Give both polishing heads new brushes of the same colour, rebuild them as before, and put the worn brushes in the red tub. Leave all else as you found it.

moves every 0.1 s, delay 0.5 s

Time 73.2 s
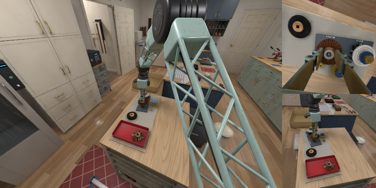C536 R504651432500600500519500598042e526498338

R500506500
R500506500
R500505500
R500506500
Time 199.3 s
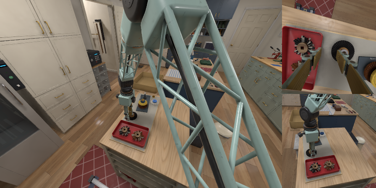C536 R475658392499600498530502595055e508486321

hold
R500511500
R500520500
R500523500
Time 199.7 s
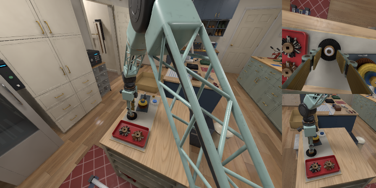C536 R478658400500600498533501594055e509490325

R500516500
R500509500
R500505500
R500501499
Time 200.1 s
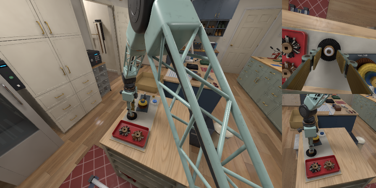C536 R478663400500600500533500594055e508491326

hold
hold
R500500500500500500478
hold
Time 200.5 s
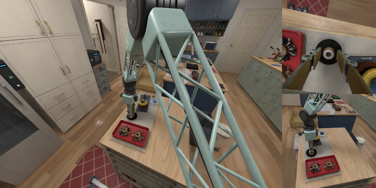C536 R478667400500600500533500594055e507494329

hold
hold
hold
hold
hold
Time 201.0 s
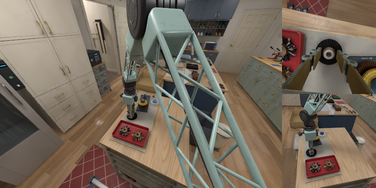C536 R478667400500600500533500594053e507494329

hold
R500494500
R500487501
R504474507
R508465515
R512459523500499500500
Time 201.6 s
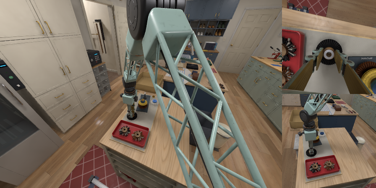C536 R478667400500600500533500594042e507494329

R515458531500498500500
R518463536500498500500
R520469540500498500500
R522479543500497500500
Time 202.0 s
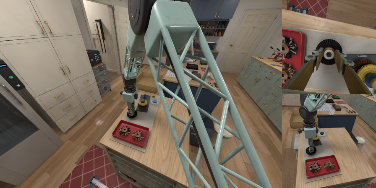C536 R479658403500600500533500595042e510490326

R524488548501497500500
R525497551501497499500
R525500551502497499500
R525502551502497500500
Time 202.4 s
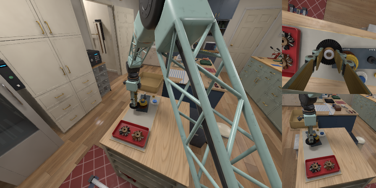C536 R485643415500600500530501595042e516488325

R526502550502497500500
R525504550502497500500
R524505549503497499500
R520506540503498499500
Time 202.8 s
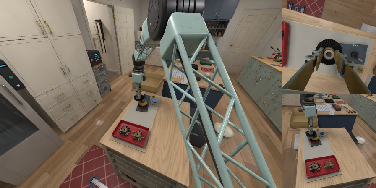C536 R497638438500600498525502597042e523498338

R514505529
R507503515502499500500
hold
R500501500
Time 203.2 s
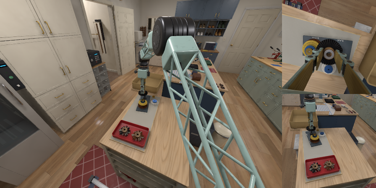C536 R507638459500600498521502598042e528514351

hold
hold
R500501500
R500503501
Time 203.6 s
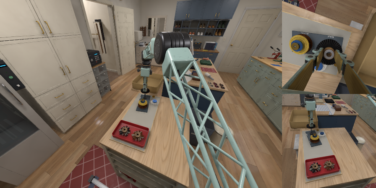C536 R511639466499600499519501598042e530520356

R500505501
R500506500
R500506499
R500505500
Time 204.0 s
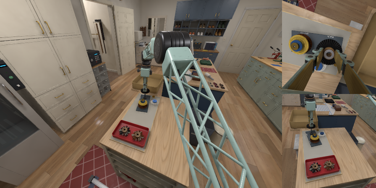C536 R511640466500600500519500598042e530520356

R500505500
R500506500
R500506500
R500505500
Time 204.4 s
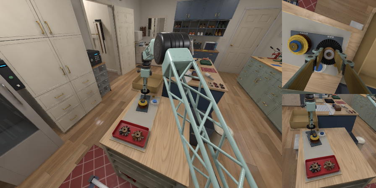C536 R511642467500600500519500598042e530521356

R500505500
R500506500
R500506500
R500505500
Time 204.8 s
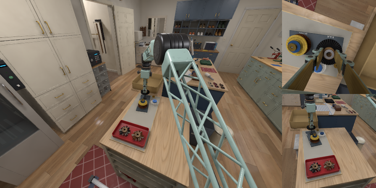C536 R511644467500600500519500598042e530521357

R500505500
R500505500
R500506500
R500506500
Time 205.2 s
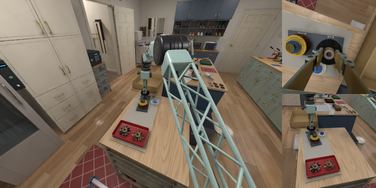C536 R511647467500600500519500598042e530523357

R500506500
R500505500
R500505500
R500506500
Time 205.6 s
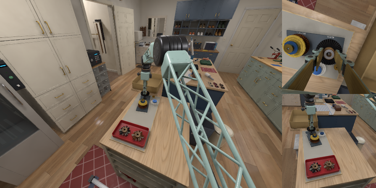C536 R511650467500600500519500598042e530524358

R500506500
R500506500
R500505500
R500505500
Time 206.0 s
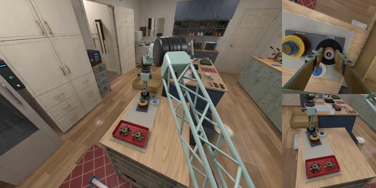C536 R511652467500600500519500598042e529524358

R500505500
R500506500
R500506500
R500505500
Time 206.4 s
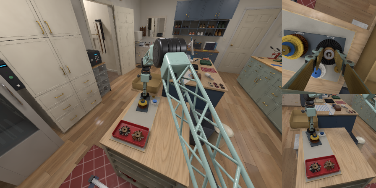C536 R511655467500600500519500598042e529526359

R500505500
R500505500
R500506500
R500506500
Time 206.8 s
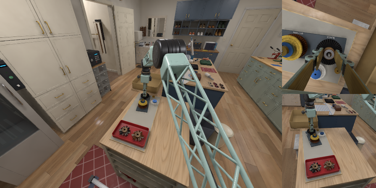C536 R511657467500600500519500598042e529526359

R500506500
R500505500
hold
hold
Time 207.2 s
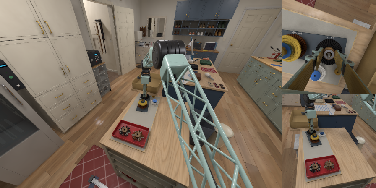C536 R511660467500600500519500598042e529528360

hold
R500501500500500500513
hold
hold
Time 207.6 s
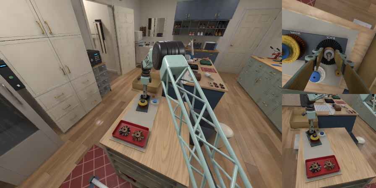C536 R511661467500600500519500598042e529528361

R500500499
hold
hold
hold
hold
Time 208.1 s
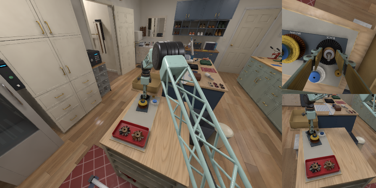C536 R511662467500600500519500598055e529529361

R500491500
R500481501
R500471500
R500468500
R500467500
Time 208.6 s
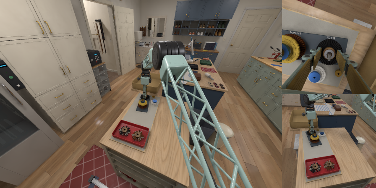C536 R511662466500600500519500598055e529529361

R501469499
R508475495
R517484490500500500540
R528496483500500500540
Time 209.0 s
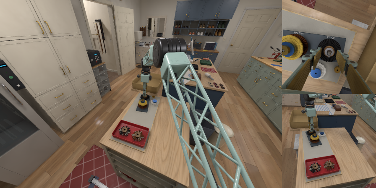C536 R511653466500600500519500598055e529525359

R537506477500500500540
R540516474499500500540
R539523475499500500530
R533531479
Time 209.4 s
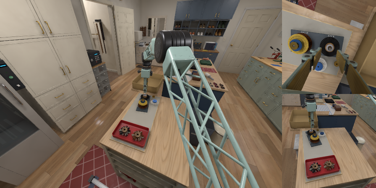C536 R514641464500600501519500598055e532517354

R526535483
R515533490
R507526496
R502513499
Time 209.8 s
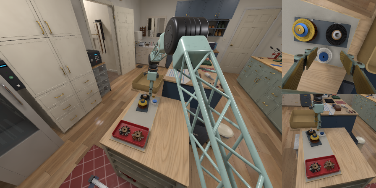C536 R530647454499600501519499598098e541508349

hold
R499499500
hold
hold
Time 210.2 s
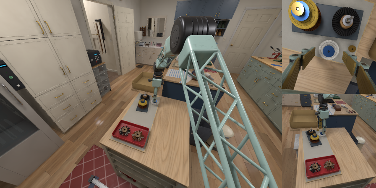C536 R538660449499600500519500598100e545510351

hold
R500512501
R500523501
R500527501
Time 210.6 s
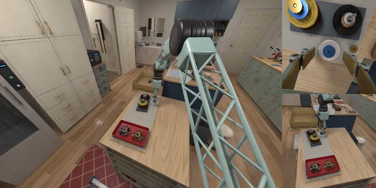C536 R538661450500600500519500598100e544511351

R500520500
R500511500
R500506500
hold
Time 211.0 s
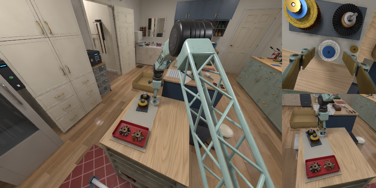C536 R538666450500600500519500598100e544513353

hold
R500500500500500500482
hold
hold
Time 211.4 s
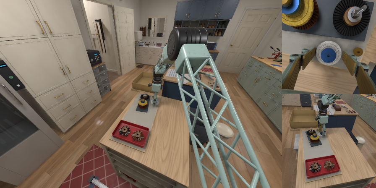C536 R538672450500600500519500598100e544517355

hold
hold
hold
R500500500500500500493
R500500500500500500504
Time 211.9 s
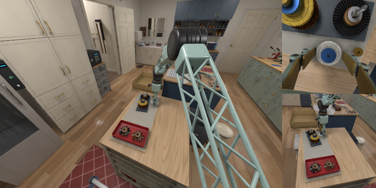C536 R538672450500600500519500598093e544517355

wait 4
R500488500
R500475500
R500463499
R497460502
R489459507
R479461513
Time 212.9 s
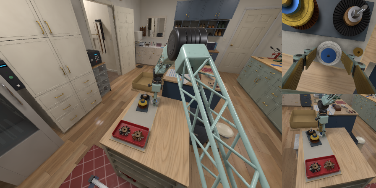C536 R538671450500600500519500598087e544516355

R470470519
R463479523
R459490526
R459497526
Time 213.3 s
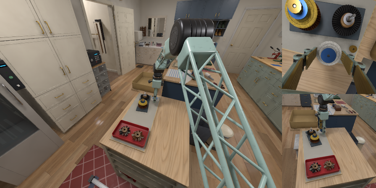C536 R537658450500600501519499598087e544510351

R466502521
R476502515
R488501508
hold
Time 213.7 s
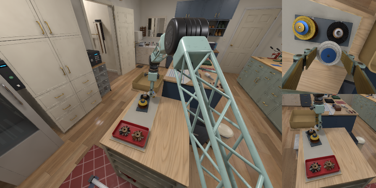C536 R524644458500600499520501598087e536514352

R500501500
hold
hold
R500502501
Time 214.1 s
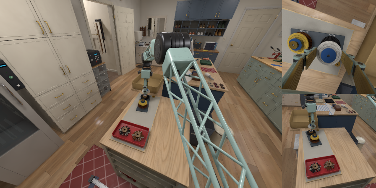C536 R511643466501600499519501598087e529522357

R500503501
R500504501
R500505501
R500505501
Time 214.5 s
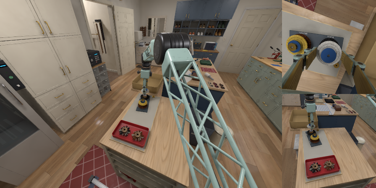C536 R511644467500600500519500598087e530521356

R500505500
R500505499
R500505500
R500506500
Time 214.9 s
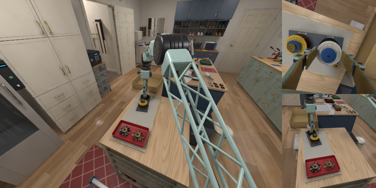C536 R511645467500600500519500598087e530522357

R500505500
R500505500
R500505500
R500506500
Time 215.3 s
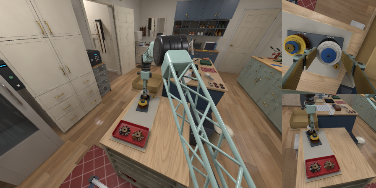C536 R511647467500600500519500598087e530523357

R500506500
R500506499
R500505498
R500505499
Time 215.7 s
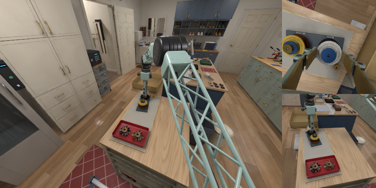C536 R511650467500600500519500598087e530524358

R500505500
R500506500
R500505500
R500505500
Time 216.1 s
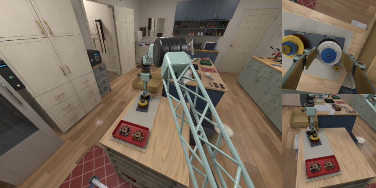C536 R511653467500600500519500598087e529525358

R500505500
hold
hold
R500500500
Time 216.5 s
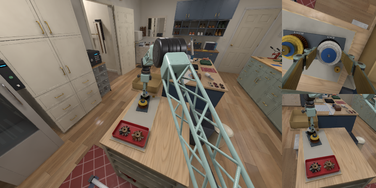C536 R511655467500600500519500598087e529526359

hold
R500500500500500500513
hold
hold
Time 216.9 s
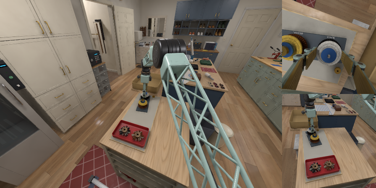C536 R511657467500600500519500598087e529526359

hold
hold
hold
R500490500
R500479500
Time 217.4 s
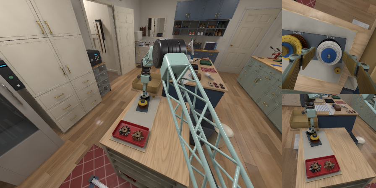C536 R511657467500600500519500598100e529526359

R500468500
R502468500
R510473503
R522482507500500500460
R537497513499500500460
R548508516499500500460
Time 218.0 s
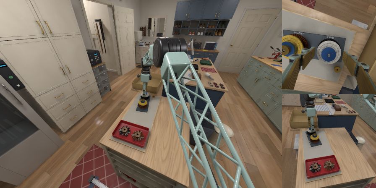C536 R511651467500600500519500598100e530523358

R549517516500500500460
R542522513500500500465
R526533509
R513544505
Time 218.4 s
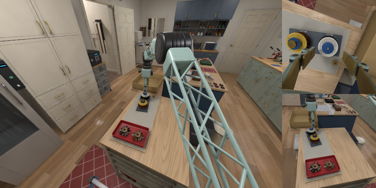C536 R515641468500600501519499598100e532520356

R504542501
R501532500
R499517500
hold
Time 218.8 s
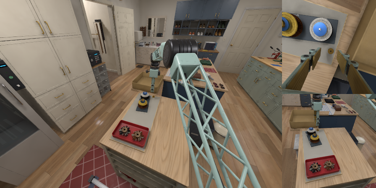C536 R535648475499600499519501598059e544530363

hold
R500500500
hold
hold
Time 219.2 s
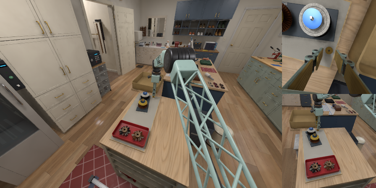C536 R538664475500600499519501598044e544536366

R500508500
R500516500
R500518500
R500513500
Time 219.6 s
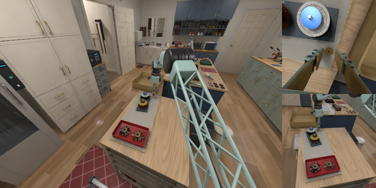C536 R537664476500600500519500598044e544536366

R500507500
R500505500
hold
R500500500501500500476
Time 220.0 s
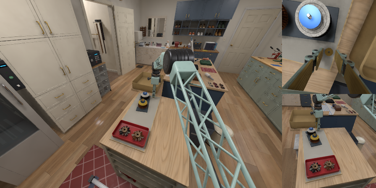C536 R537668475500600500519500598044e544538367

hold
R500499500500500500500
R500500500
hold
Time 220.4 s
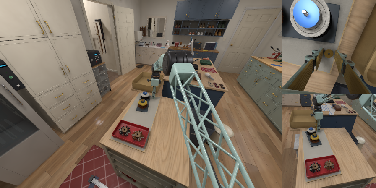C536 R537671476500600500519500598044e544539368

hold
hold
hold
R500494500
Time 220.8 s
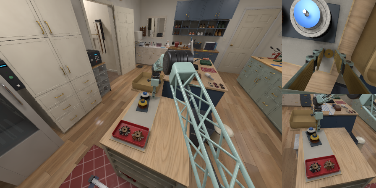C536 R537671476500600500519500598031e544539367

R500487500
R499478500500498500500
R498476500500496500500
R497476499499495500500
R496478499499493500500
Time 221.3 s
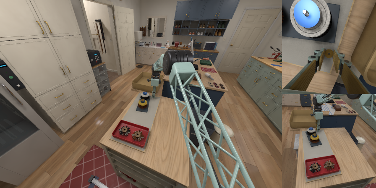C536 R537670475500600500519500598030e544538367

R495481498499491500500
R494481498500490500500
R493481498500488500500
R492481497500484500500
